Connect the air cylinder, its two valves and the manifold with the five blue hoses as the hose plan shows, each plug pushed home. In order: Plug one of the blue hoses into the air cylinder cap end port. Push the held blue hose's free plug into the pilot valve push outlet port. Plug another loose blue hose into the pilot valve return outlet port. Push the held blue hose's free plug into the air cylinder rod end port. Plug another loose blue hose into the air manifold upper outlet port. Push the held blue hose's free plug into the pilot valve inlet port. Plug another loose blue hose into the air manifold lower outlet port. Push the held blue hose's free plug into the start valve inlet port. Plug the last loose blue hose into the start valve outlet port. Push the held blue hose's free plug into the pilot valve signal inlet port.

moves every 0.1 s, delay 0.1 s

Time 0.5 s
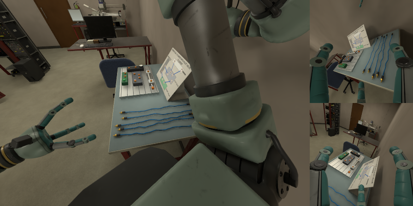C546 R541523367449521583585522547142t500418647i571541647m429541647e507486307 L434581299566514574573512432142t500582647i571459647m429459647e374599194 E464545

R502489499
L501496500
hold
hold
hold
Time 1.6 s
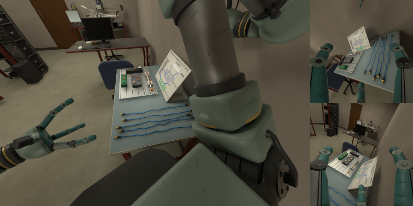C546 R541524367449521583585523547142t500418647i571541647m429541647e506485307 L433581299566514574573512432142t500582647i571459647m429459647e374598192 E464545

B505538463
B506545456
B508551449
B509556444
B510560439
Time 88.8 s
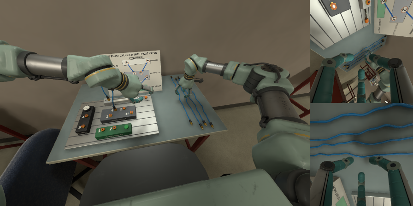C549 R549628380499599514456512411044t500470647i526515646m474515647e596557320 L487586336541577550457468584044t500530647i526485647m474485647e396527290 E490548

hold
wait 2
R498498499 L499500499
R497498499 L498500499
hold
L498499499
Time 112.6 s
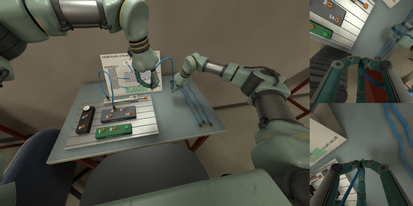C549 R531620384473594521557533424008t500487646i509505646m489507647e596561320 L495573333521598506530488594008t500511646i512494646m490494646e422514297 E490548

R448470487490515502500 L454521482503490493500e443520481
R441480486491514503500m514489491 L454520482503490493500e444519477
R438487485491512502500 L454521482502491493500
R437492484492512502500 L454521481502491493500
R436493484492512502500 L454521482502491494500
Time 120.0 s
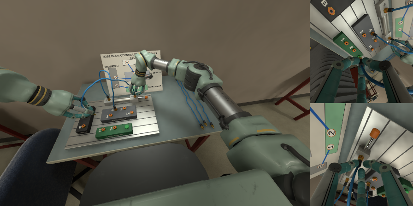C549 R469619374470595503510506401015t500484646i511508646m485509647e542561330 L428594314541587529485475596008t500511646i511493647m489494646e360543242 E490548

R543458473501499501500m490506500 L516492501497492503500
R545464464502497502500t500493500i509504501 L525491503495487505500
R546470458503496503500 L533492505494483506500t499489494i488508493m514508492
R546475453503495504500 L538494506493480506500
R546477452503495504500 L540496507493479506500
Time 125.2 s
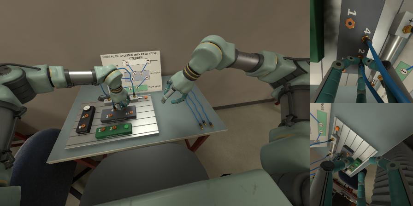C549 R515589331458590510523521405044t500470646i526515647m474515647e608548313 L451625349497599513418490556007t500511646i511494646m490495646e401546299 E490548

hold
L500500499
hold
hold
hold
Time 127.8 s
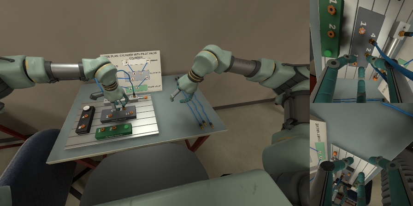C549 R530601343471595514504516401044t500470646i526515647m474515647e612552309 L451613339497599511419491557027t500522646i519489646m482490646e396538293 E490548

R531526529498514493500 L505475475505519497500i503498500
R531526529498514492500 L506482481505522496500
R531526530499515492500 L507485484505523496500t500499500
R531527529499515493500 L507485484505523495500
R531526529499514493500 L507485484505523495500
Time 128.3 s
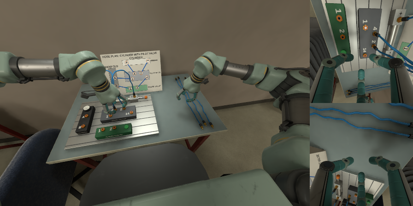C549 R545615358485598516482513402044t500470646i526515647m474515647e612555309 L453601328507598519439490579044t500531646i526485646m474485646e388532286 E490548

R532526529498514493500 L507485484505522495500
R531525528498514493500 L507485485506522496500
R527522524498512494500 L511485485506522495500
R521517519499509495500 L518486487507521494500
R512510511500506497500 L534489493508517493500e506502507
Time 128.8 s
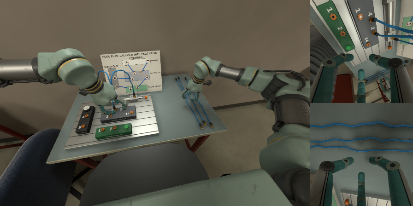C549 R559626370498599514465512407044t500470646i526515647m474515647e609559311 L458595322521595522467485593044t500530646i526485646m474485646e382532280 E490548

R505503505 L550493500509511491500e519504520
L561495508510504490500
L562494515511499488500
L549489523512493488500
L533485528512489487500
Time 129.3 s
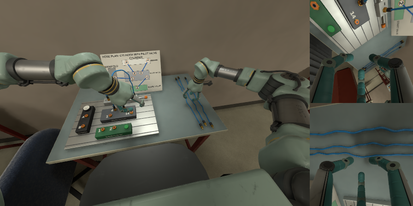C549 R561628373500599514461513409044t500470646i526515647m474515647e608560312 L480592325536588533475475594044t500530646i526485646m474485646e390533288 E490548

L517484527511487489500
L508486522509489491500
L503490513506493494500
hold
L500498501
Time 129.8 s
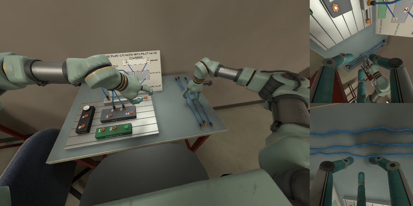C549 R561628373500599514461513409044t500470646i526515647m474515647e608560312 L487586335540577549458468585044t500530646i526485646m474485646e395536292 E490548

hold
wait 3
L497499498
hold
L497499498
hold
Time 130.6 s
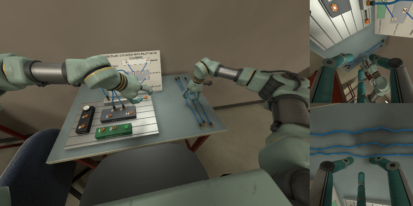C549 R561628373500599514461513409044t500470646i526515647m474515647e608560312 L486586336541577550457468585044t500530646i526485646m474485646e394537292 E490548

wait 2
Rt500499501i501501500m499500500
Rt500491503i508505502m492504502
Rt500477504i523513504m477513504
Rt500462502i536521502m464521502
Rt500459497i536521497m464521497
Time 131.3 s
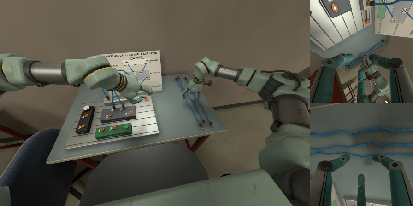C549 R561628373500599514461513409077t500454650i541523651m459523651e608560312 L486586335541577550457468585044t500530646i526485646m474485646e394537292 E490548

hold
Rt500486496
Rt500495499
hold
Rt500501500
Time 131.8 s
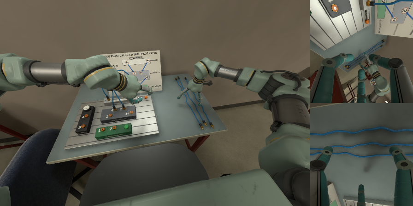C549 R561628373500599514461513409142t500417647i570541647m430540647e608560312 L486586336541577550457468585044t500530646i526485646m474485646e394537292 E490548

R500499499t500512500i493496500m507496500
R500501499499500500500t500513500i490494500m511494500
R500503500498499500500t500511500i490494500m510495500
R499504501496499500500t500507500i491495500m509495500
R499505501496499499500t500505500i490494500m510494500
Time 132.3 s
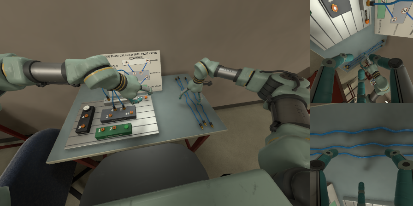C549 R561629373500599513462512408121t500432647i560534647m441534647e608560313 L486586336541577550457468585044t500530646i526485646m474485646e394537292 E490548

R499506501496499499500t500505500i490494500m509494500
R500506501496499500500t500505500i490495500m509495500
R500506501495499500500t500507500i490494500m510495500
R500506501495500500500t500508500i490494500m510495500
R500507501496500500500t500508499i490494497m510494498
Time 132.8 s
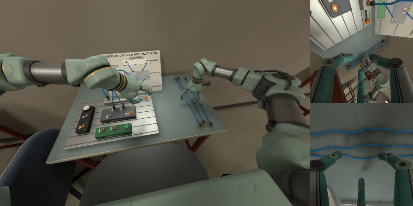C549 R561632374500600506463505407092t500441647i545526647m455526647e604561315 L486586335541577550457468585044t500530646i526485646m474485646e394537292 E490548

R499507501496499500500t500508499i490494492m510494493
R500508501497499500500t500508500i490494489m510494490
R499512501497499500500t500510499i489494489m511494488
R500519500t500512493i490494493m510494492
R499524499t500512490i491495497m509495496
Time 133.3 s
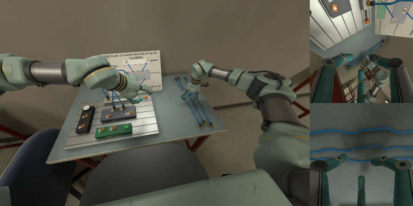C549 R561637375500600500464500407056t500455646i527516634m472516635e601563317 L486586335541577550457468585044t500530646i526485646m474485646e394537292 E490548

R500523499t500512488
R499517499t500511493i495497500m505497500
R499512499t500508496i496498500m504497500
R499507499t500506499m503498500
Rt500505500
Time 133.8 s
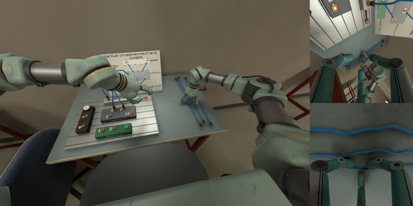C549 R561645375500600500464500407031t500473633i519511633m481511633e599568317 L486586335541577550457468585044t500530646i526485646m474485646e394537292 E490548

Rt500504500
Rt500504499i497498498m503499498
Rt500506497i492495495m508496495
Rt500509495i488493492m512493492
Rt500500501i503502502m497501502
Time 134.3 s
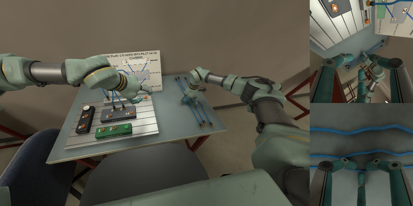C549 R561646375500600500464500407017t500481631i513507630m487508630e599569317 L486586335541577550457468585044t500530646i526485646m474485646e394537292 E490548

R499499498
R499498499t500495503i508505505
Rt500498501
R500498499
Ri501500500
hold
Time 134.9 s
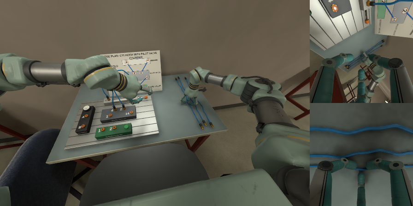C549 R561646375500600500464500407025t500479632i518510633m482510633e599569317 L486586335541577550457468585044t500530646i526485646m474485646e394537292 E490548

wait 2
R499500499t500505500i496498500m504498500
hold
Rt500505500i496498500m504498500
Rt500504500i496498500m504498500
R500500498t500504500i496498500m504498500
Rt500504500i496497500m504498500
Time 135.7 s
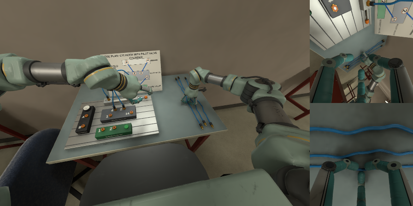C549 R561646375500600500464500407015t500485632i514508632m486508633e599569318 L486586336541577550457468585044t500530646i526485646m474485646e394537292 E490548

Rt500504500i496497500m504498500
Rt500505500i496497500m505497500
Rt500505500i495498500
Rt500505499i495498499m505497499
Rt500500499i494497499m506496499
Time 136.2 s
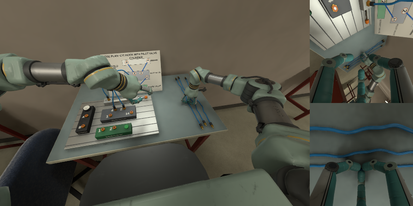C549 R561646375500600500464500407007t500489633i510505633m489506634e599569318 L486586336541577550457468585044t500530646i526485646m474485646e394537292 E490548

Ri494497499m502499499
Rt500504498i496499497m504498497
Rt500507497i494498495m507497495
R500499499t500506497 L502501499
R500495499 L505504499499500501500
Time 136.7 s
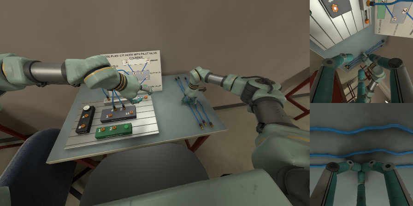C549 R561646375500600500464500407003t500492633i506503632m489507634e599569318 L486586336541577550457468585044t500530646i526485646m474485646e394537292 E490548

R500487498 L509508498498499502500
R500477498 L513510498498499502500
R497465498501502501500 L514512497497498502500
R493456498502504503500 L515513498497499502500
R485456497504509506500 L515513498497499502500
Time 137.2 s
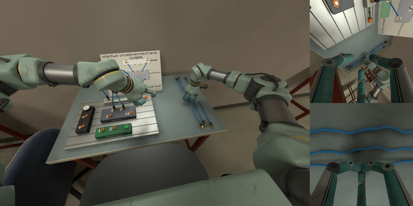C549 R561638375499600501463500407002t500492633i506503632m490507634e600565317 L491591335538579548457470585044t500530646i526485646m474485646e398538295 E490548

R478462497506514509500 L515514498497499502500
R473469496507517511500 L514514498497498502500
R471471496508518512500 L514514498497498503500
R470471495508518513500 L515513497497499503500
R470471495508519513500 L515513497497499503500
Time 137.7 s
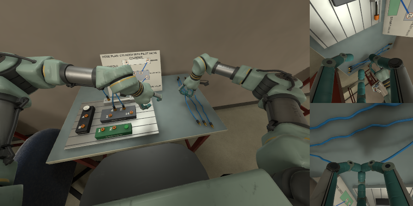C549 R550623374487598511444502417002t500492633i506502632m490507634e605561314 L497597335534583544456472585044t500530646i526485646m474485646e407540300 E490548

R470470495508519513500 L515513498497499502500
R470469495508518512500 L515513498497499502500
R475469496507515510500 L514513498497498502500
R482470497505511507500 L514513498497498502500
R489472498503506505500 L515513498497498502500e520503507
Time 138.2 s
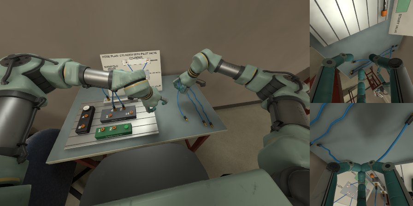C549 R538611373475593527425499434002t500492633i507502632m490507634e608562312 L504604334530586541456475586044t500530646i526485646m474485646e416542305 E490548

R492473498501504503500 L515514498497499502500e521505507
R494474498501502502500 L515513498497499502500
R494474498501502501500 L515513497497499502500
R495483498 L514514498497499502500
R496492498501501501500 L514514498498499503500
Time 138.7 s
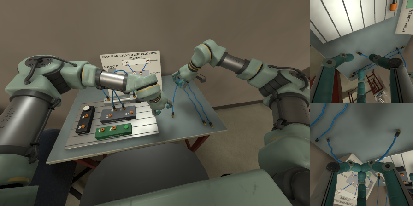C549 R535600373473591531421497438002t500492633i507502632m490507633e607558313 L510610334527589537455478586044t500530646i526485646m474485646e425544308 E490548

R498502499 L513511498498499502500
R499507499 L511509498498499502500
R499506499
hold
hold
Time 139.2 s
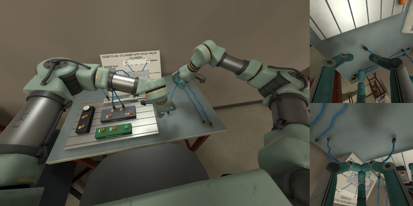C549 R535602373472591531421497439002t500492633i507503632m490507633e607558313 L515615334524591535454479586044t500530646i526485646m474485646e432547309 E490548

R499499498 L499499499
hold
L500499499
hold
hold
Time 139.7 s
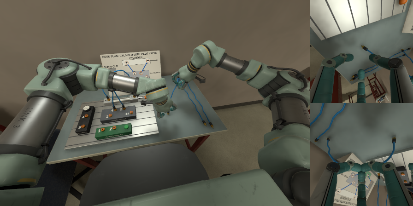C549 R535602373472591532421497439002t500492633i507503632m490507633e607559313 L515615334524591535454479586044t500530646i526485646m474485646e432547309 E490548

hold
L500498499
hold
hold
hold
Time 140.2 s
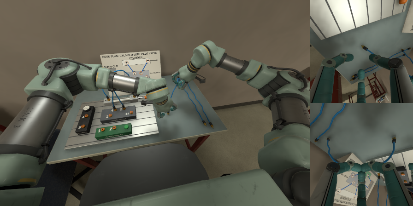C549 R535602373472591532421497439002t500492633i507503632m490507634e607559313 L515615334524591535454479586044t500530646i526485646m474485646e433547309 E490548

hold
hold
hold
hold
L500503503497502501500
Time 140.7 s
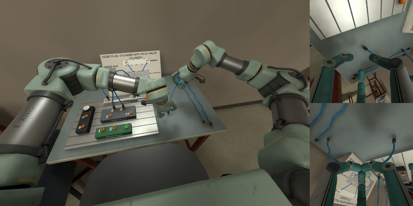C549 R535602373472591532421497439002t500492633i507503632m490507634e607559313 L515615334524591535454479586044t500530646i526485646m474485646e433547309 E490548

L501507508494504502500
L502512514489506503500
L504516519486508504500
L505518521484510505500
L505518521484510505500
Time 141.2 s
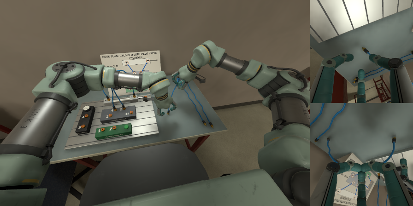C549 R535602373472591532421497439002t500492633i506503632m490507634e607559313 L516620339522595520462489592044t500530646i526485646m474485646e435550310 E490548

L504515519486509504500
L503512514489507503500
L501507508493505502500
hold
hold
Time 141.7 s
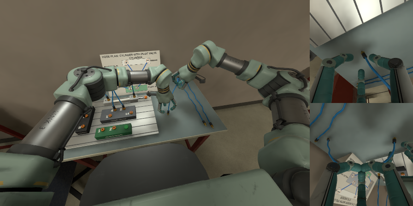C549 R535602372472591532421497439002t500492633i506503632m490507634e607559313 L518626345518598501472504596044t500530646i526485646m474485646e446555311 E490548

hold
hold
L501504500501499498500i499501500m501501500
L503511501501499497500t500495499i494504498m506504498
L506519502502499496500t500497500i498501500m502501500
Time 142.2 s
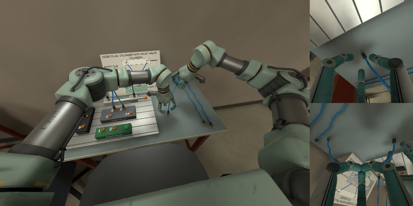C549 R535602372472591532421497439002t500492633i506503632m490507634e607559313 L518627346519598501473504596043t500530646i526485646m475485646e447555311 E490548

L507524502502499496500t500497499i496502499m504502499
L508523502502499496500t500491497i489506496m511506496
L506520502502499496500t500499500i499501500m501501500
L504511501t500495499i493504498m506504498
Lt500504502i505497503m494497503
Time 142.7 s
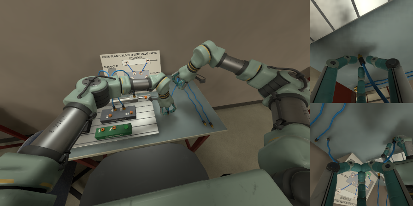C549 R535602372472591532421497439002t500492633i506503632m490507634e607559313 L521637347524597503472504596027t500523645i518490644m482490644e447563310 E490548

L499500499
Lt500500502i501500502m499499502
Lt500497501i497502501m503502501
Lt500496500
Lt500495500i495502500m504502500
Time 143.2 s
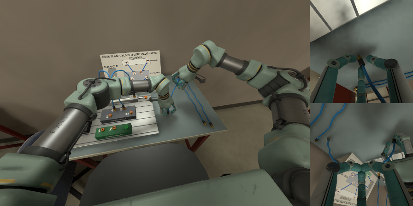C549 R535602372472591532421497439002t500492633i506503632m490507634e607559313 L522637347525597504471504596027t500522647i518490647m481489647e447565310 E490548

Lt500495500i495503500m505503500
Lt500495500i495503500m505503500
Lt500495500i495503500m505503500
Lt500495500i495503500m505503500
Lt500495500i495503500m505503500
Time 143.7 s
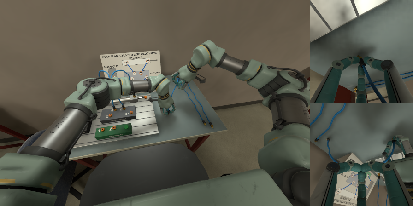C549 R535602372472591532421497439002t500492633i506503632m490507634e607559313 L522637347525597504471504596013t500515647i512493647m487493647e447565310 E490548

Lt500496498i495503497m505503497
Lt500491494i487508491m513507491
Lt500485491i480511486m520511486
Lt500484491i480511486m520512486
Lt500485492m519512487
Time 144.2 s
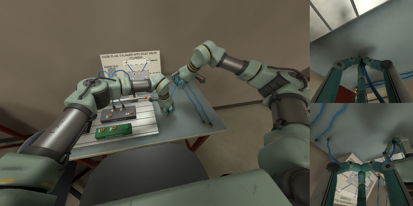C549 R535602372472591532421497439002t500492633i506503632m490507634e607559313 L522637347525597504471504596009t500513646i510494646m490493646e447565310 E490548

hold
hold
Rt500501501i498500500m504497499 Li482511487
Rt500485511i510507509m490505510
Rt500461517i537522518m465519517
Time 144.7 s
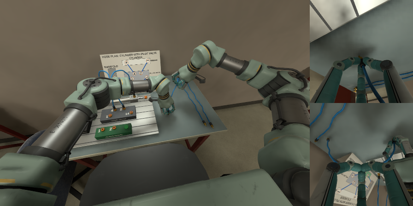C549 R535602372472591532421497439003t500492634i507503633m490507635e607559313 L522637347525597504471504596008t500513646i510495646m490494646e447565310 E490548

Rt500444514i551530516m451527513
Rt500446503i551530504m457524504
Rt500465497i533519496m473516497
Rt500482496m483510496
hold
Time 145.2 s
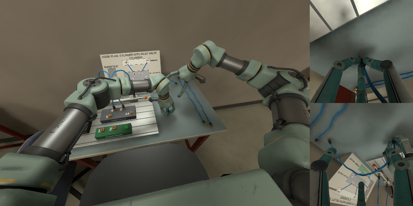C549 R535602372472591532421497439137t500422648i567539648m436537649e607559313 L522637347525597504471504596008t500513646i510495646m490494646e447565310 E490548

hold
R502495499t500501499i500500499m500500499 L499489499
R506492500t500513500i492496500m508495500 L499478498
R513491503501495499500i490495500m510494500 L498464498501502500500
R517492505502489499500t500510500i491495500m509495500 L497455496501504500500
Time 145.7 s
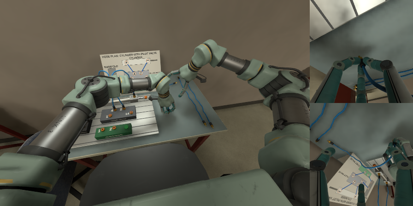C549 R535601373472591532421497439139t500423647i568539647m432539647e608558312 L522635347525597504471504596008t500513646i510495646m490494646e447563310 E490548

R520496507503484498500t500506499i492495499m509495499 L494451495502508501500
R521499509504481498500t500504499i491495499m509495499 L492452493502512502500
R522501510505479498500t500505500i491495500m509495500 L489455491503516503500
R521502510505478498500t500506500i490494500m511494500 L488457491503517503500
R521502510505478498500t500507500i490494500m511494500 L488457490503517503500
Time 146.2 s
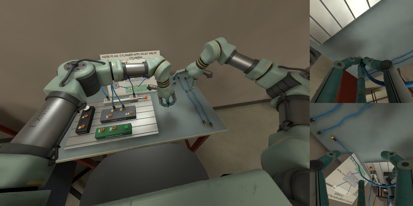C549 R544600376468590529436502423107t500436647i552531647m448530646e611557309 L519616346523597504484500599008t500513646i509495646m490494646e443549311 E490548

R521502510505478497500t500508500i490494500m510494500 L489457491502517503500
R521502510505478497500t500508500i490494500m510494500 L489457491502518503500
R521501510505478497500t500508500i490494500m510494500 L488458491503518503500
R520501510505478498500t500508500i490494500m510494500 L488458491503517503500
R520501510505478498500t500510500i490494500m510494500 L488458490503517503500
